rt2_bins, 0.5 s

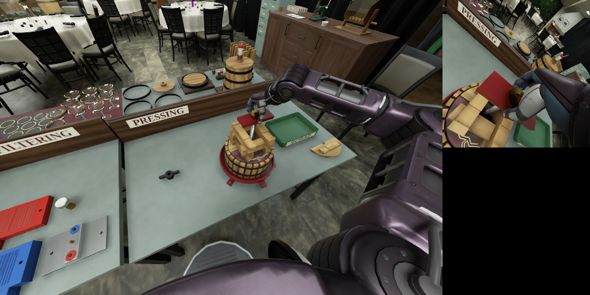R 518 -253 1081, 0 0 -100, 99 16 0, 42, tips 13 9 105, 20 63 105, 5 63 105, -8 34 49, -18 34 44. Base. Head -14 52. Camera 125 -22 1445, 60 -15 -79, -25 -97 0

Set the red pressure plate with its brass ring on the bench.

0 130 198 128 128 128 128 169 128 128 128 128 128 128 128 128 128 127 129 127 128 128 128 128 128 128 128 128
